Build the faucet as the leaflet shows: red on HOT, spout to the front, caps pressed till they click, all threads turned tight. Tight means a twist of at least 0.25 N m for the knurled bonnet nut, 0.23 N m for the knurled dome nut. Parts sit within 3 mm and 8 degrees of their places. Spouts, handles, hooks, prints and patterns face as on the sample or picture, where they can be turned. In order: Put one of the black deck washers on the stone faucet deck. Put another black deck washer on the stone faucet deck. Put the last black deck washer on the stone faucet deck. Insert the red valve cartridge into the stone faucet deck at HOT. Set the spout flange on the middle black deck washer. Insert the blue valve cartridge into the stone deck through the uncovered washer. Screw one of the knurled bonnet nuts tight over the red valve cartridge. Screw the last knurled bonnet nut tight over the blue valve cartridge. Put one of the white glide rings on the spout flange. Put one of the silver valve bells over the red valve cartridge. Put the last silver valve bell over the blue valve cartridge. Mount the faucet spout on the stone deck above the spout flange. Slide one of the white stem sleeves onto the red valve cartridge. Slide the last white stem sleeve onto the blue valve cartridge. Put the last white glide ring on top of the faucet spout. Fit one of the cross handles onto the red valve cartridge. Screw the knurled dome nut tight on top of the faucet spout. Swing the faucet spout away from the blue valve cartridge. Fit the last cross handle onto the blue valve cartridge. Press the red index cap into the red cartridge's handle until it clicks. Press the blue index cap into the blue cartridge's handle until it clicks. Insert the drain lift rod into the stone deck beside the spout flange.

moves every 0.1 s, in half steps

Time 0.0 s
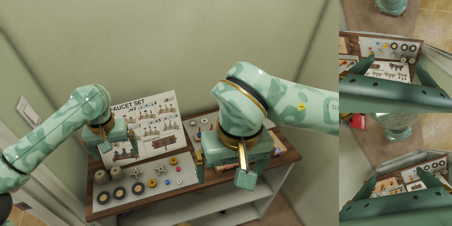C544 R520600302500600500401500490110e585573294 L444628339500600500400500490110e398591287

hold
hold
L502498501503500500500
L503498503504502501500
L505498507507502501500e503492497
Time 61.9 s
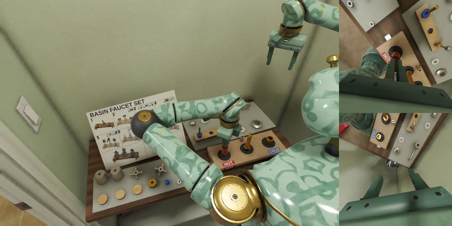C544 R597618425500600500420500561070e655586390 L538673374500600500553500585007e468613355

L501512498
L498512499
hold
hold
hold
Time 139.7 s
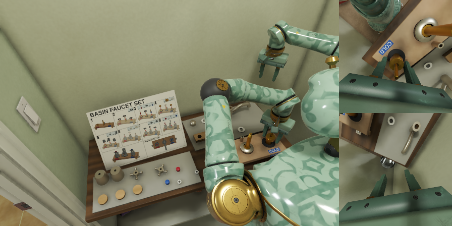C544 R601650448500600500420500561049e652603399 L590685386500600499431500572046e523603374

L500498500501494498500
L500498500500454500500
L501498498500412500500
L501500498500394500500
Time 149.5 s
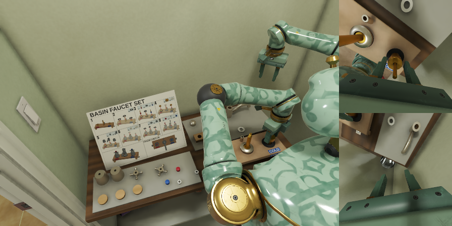C544 R600650448500600500420500561049e652603399 L590684386500600500583500556046e521609376

L500500497500390500500
L498500499500390500500
L498500499500388500500
L500498500500388500500
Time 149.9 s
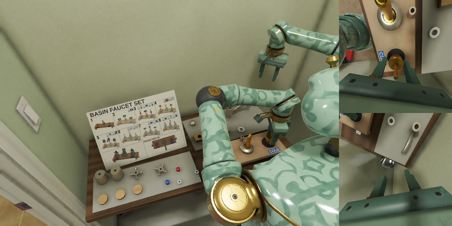C544 R600650448500600500420500561049e652603399 L590685386500600500504500600046e520612376

L501498498500414500500
L500500497500458500500
hold
hold
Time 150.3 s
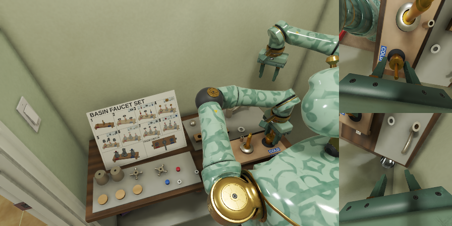C544 R600650448500600500420500561049e652603399 L590685385500600500475500597046e519613376

L500498500500502500476
hold
hold
hold
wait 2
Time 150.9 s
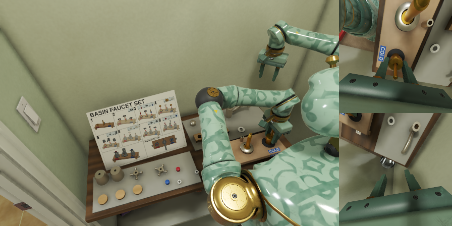C544 R600650449500600500420500561049e652603399 L589685386500600500476500597036e519613376

L501498496500546500500
L501498496500592500500
L501498496500610500500
L501498498500612500500
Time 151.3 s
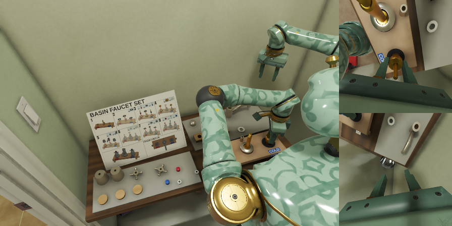C544 R600650449500600500420500561049e652603399 L589685386500600500528500596036e520611376

L501498498500614500500
L501498498500614500500
L501498498500612500500
L503498500500610500500
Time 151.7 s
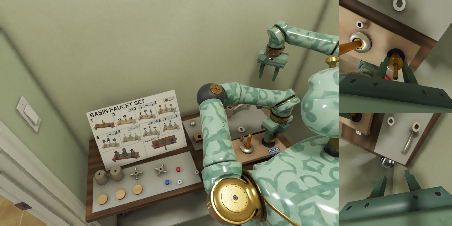C544 R600650448500600500420500561049e652603399 L589685385500600500591500542036e521609375

L503498500500610500500
L503498500500612500500
L503498500500612500500
L504498501500612500500
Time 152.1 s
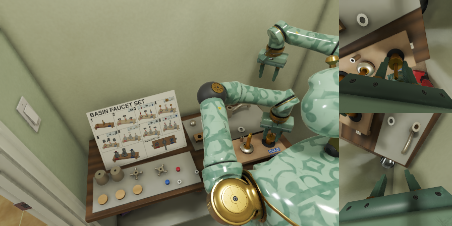C544 R600650448500600500420500561049e652603399 L589685385500600500592500462036e521607375

L506498500500612500500
L506498500500612500500
L506498500500612500500
L507498498501612498500
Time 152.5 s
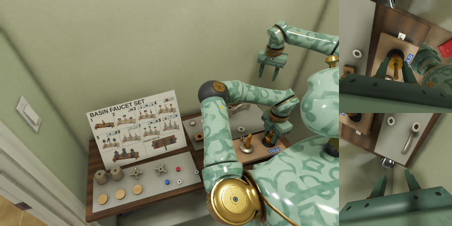C544 R600650448500600500420500561049e652603399 L589685386500600500524500403036e522605374

L507498498501612498500
L507498498501612498500
L507498498501612498500
L508498497501612498500
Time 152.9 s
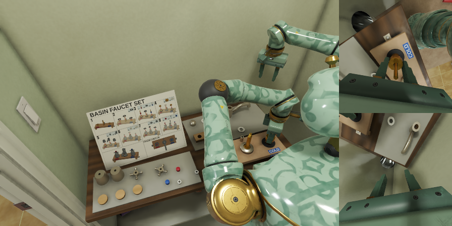C544 R600650449500600500420500561049e652603399 L589685386500600500444500417036e522604374

L507498495501612498500
L507498495501612498500
L507498495500612500500
L507498495500604500500
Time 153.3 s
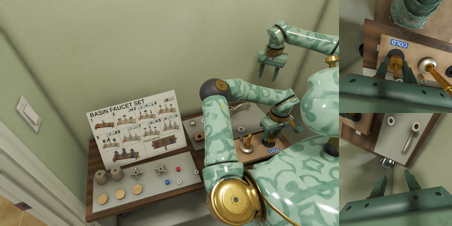C544 R600650449500600500420500561049e652603399 L589685386500600500401500485036e523603374

L505498494500566500500
L505498494500524500500
hold
hold
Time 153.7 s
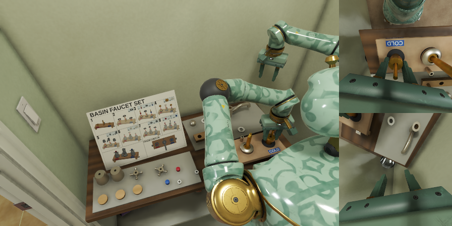C544 R600650449500600500420500561049e652603399 L589685386500600500400500504036e523603374

L505498494500500500511
hold
hold
hold
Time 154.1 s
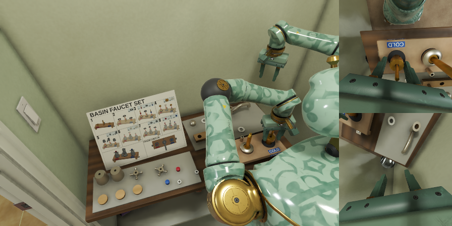C544 R601650448500600500420500561049e652603399 L590685385500600500400500505047e524603374

L499500502500490500500
L499498502500452500500
L498498499500412500500
L500498497501394498500
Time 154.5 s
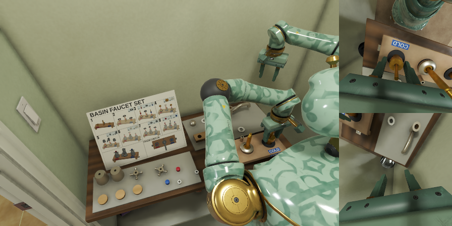C544 R601650448500600500420500561049e652603399 L590685386500600500408500461047e523603374

L500500497501390498500
L500500500500388500500
L500498500500388500500
L501498498500388500500
